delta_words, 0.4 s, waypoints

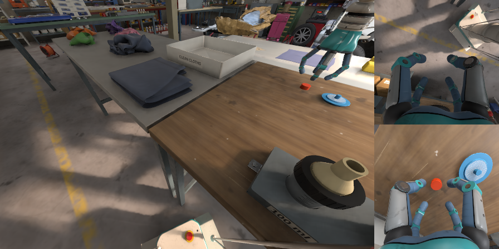R 453 192 435, -1 100 1, -65 0 -76, 58, tips 0 -36 123, 35 0 123, 0 36 123, -36 0 123. L -454 32 38, 0 100 0, 93 0 36, 58, tips 0 35 123, 35 0 123, 0 -36 123, -36 0 123. Base. Head -21 46. Camera 250, 0 72 69, 100 0 0

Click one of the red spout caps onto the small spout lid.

R right 1 down 35 away 1 close 25t500515500i487500500m500488500r513500500 L right 0 tipaway 0 open 1t500500500i500500500m500500500r500500500 B500500500
